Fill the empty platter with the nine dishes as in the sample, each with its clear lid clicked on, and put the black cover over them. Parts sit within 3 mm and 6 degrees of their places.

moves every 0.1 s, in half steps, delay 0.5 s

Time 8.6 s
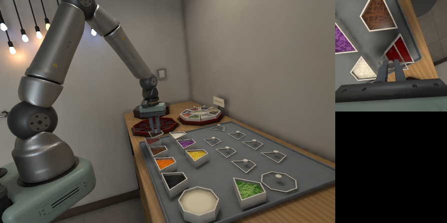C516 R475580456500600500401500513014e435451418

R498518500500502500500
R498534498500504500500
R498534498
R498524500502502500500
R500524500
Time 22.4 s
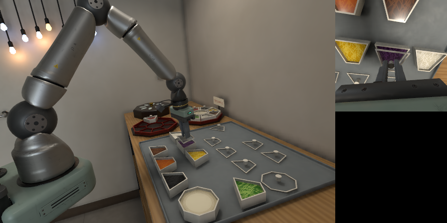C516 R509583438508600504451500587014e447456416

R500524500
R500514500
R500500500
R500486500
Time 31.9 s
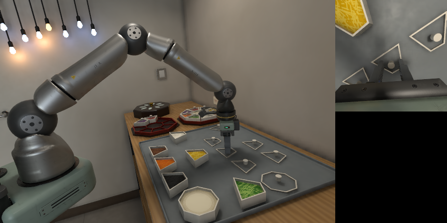C516 R547594420500600500524500597034e473482417

R500488500
R498476500
R494462499
R487454497
R467454490
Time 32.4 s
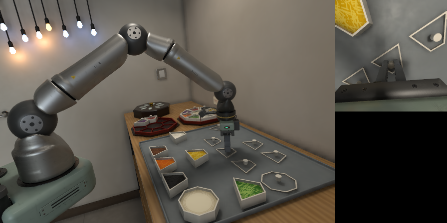C516 R547594420500600500524500597014e473482417

R446460485
R426474478
R413492475
R407500474
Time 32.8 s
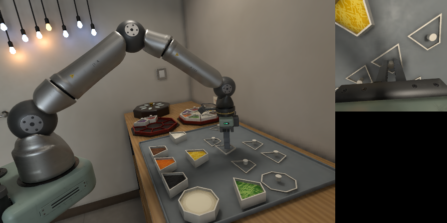C516 R546587420500600500523500597014e470477416

R405500473
R405500473
R406500472
R407500474
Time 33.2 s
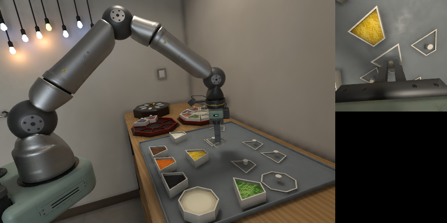C516 R532580416501600500524500597014e459464414

R411500475
R422500477
R433500481
R451500488
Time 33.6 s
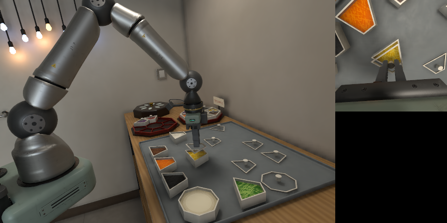C516 R511580410501600500524500597014e448454409

R470500492
R485500495
hold
hold
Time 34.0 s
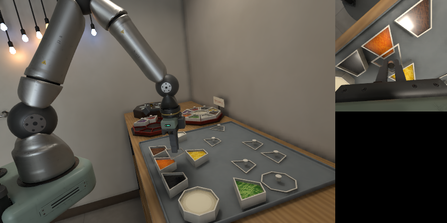C516 R494580405501600500524500597014e441448406

R500500500500498500500
hold
hold
R502516500500502500500
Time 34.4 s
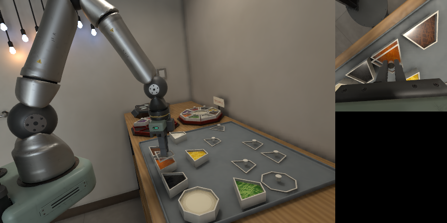C516 R487580403500600500524500597014e437446403

R502532498
R500532498
R500524500
R500524500
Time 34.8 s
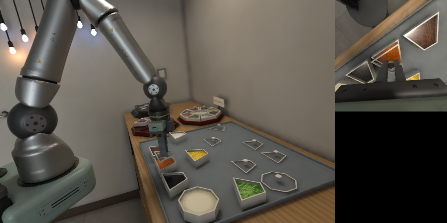C516 R486580403500600500523500597014e437446403

R500524500
R500520500
R500518500
R500508500
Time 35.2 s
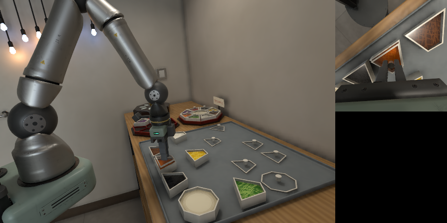C516 R487586403500600500524500597014e443449405

R500498500
R500484500
R500474500
R500480500
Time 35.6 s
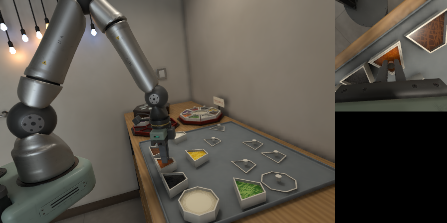C516 R487588403500600500524500597014e444449405

hold
R500498500
hold
R500496500
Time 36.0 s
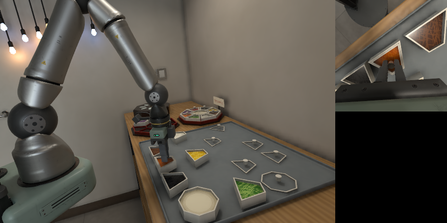C516 R487585403500600500524500597014e441448404

R500484500
R498468502
R496458509
R494454520
R485464544
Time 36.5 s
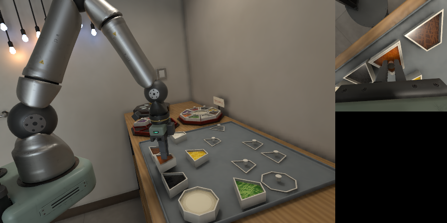C516 R487584403500600500524500597014e440447404

R475478568
R471490586
R468496594
R467500597
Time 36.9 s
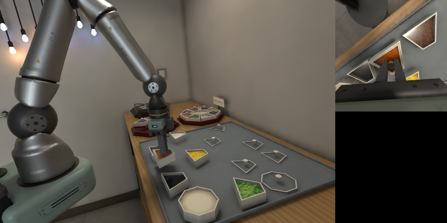C516 R486576404500600500524500597014e432443402

R465500599
R465500597
R467500597
R467500597
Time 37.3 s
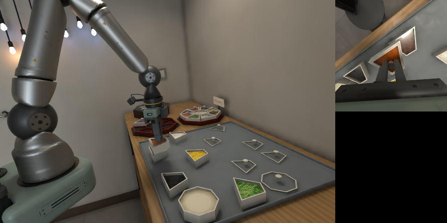C516 R481572420500600500524500597014e425443407

R467500597e477516546
R467500597
R467500597
R467498597
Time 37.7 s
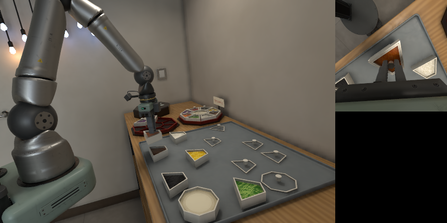C516 R474572439500600500524500597014e422444413

R467498597
R467500597
R467500597
R465500597
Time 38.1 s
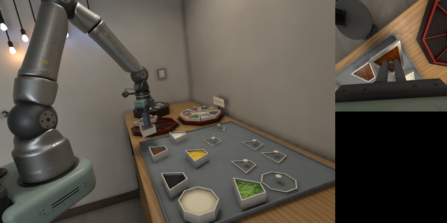C516 R465572464500600500524500597014e416449425

R467500597
R470502590
R471508579
R478518562
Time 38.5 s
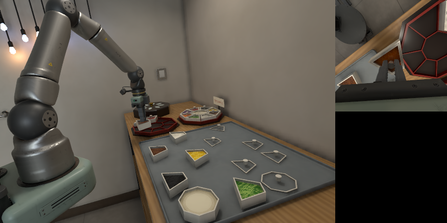C516 R459572483500600500524500597014e413453433

R486530542
R494534522
R499534506
R500530500
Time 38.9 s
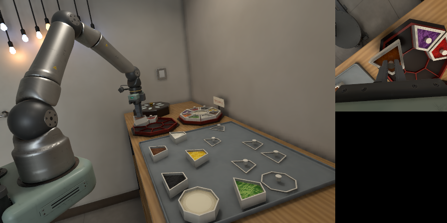C516 R450572506500600500524500597014e409463445

R500526498
R500520500
R500518500
R500516500
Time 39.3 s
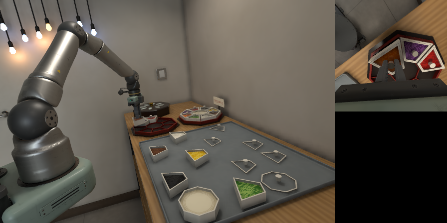C516 R447579514500600500524500597014e409468451

R500514500
hold
hold
R500502500500500498520
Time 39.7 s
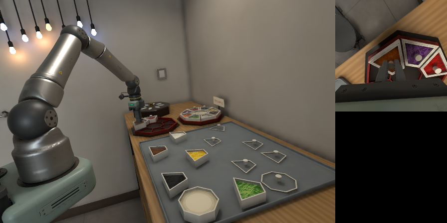C516 R447584514500600500524500597014e410471453

R500498500
R500486500500500500500
R504474497
R511468485500494500500
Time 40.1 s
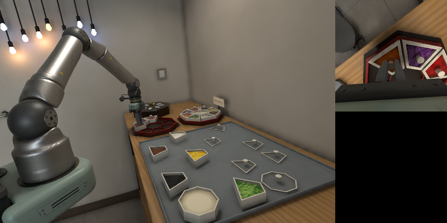C516 R447587514500600500524500597014e410472453

R525470470500490500500
R543478452500484500500
R557492437500476500500
R564498425500472500500
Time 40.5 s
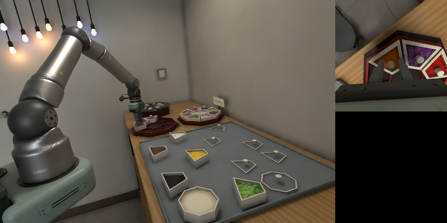C516 R447585514501600500524500597034e410471453

R569500420500472500500
R571500420498472500500
R573500418498470500500
R573498418500470500500
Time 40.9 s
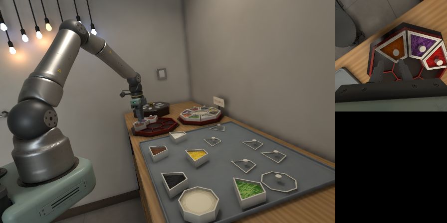C516 R455579506501600500514499599034e415464446

R573500418500472500500
R573500420498472500500
R573500420498470500500
R571500418500470500500
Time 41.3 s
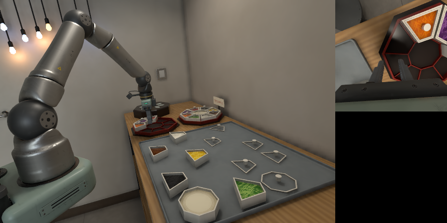C516 R470579488501600500491500600034e426459437

R571500418500470500500
R573500418500472500500
R573500420500472500500
R573500418500470500500
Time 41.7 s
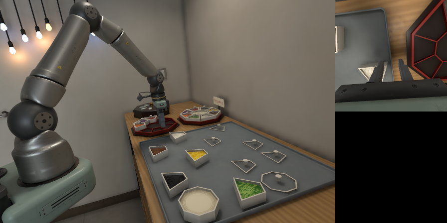C516 R487579470500600500469500595034e437458428

R573500418500470500500
R573500418500470500500
R571500418500470500500
R571500420500472500500
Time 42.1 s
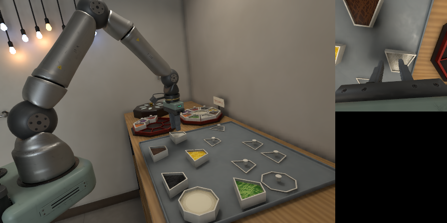C516 R503579452500600500448500586034e447458419

R573500420498472500500
R573500418500470498500
R571502418500470498500
R573500418500472500500
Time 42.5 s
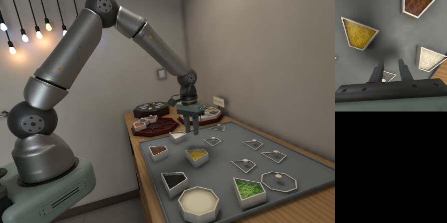C516 R519579433500600501430499571034e458460408

R572502422500472500500
R563510428500474500500
R549520443500480500500
R533526463500486498500
